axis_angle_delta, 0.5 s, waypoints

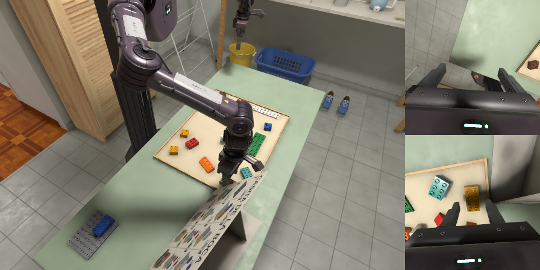R 475 -476 60, 0 0 -100, -38 -92 0, 54. L 402 280 178, 0 0 -100, 0 -100 0, 110. Base. Camera 478 -962 795, -14 66 -74, 97 22 1

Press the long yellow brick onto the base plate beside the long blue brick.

right position: 0.2 0.0 -2.0
left position: 0.1 0.1 -0.1
base: 0.0 0.0 0.0
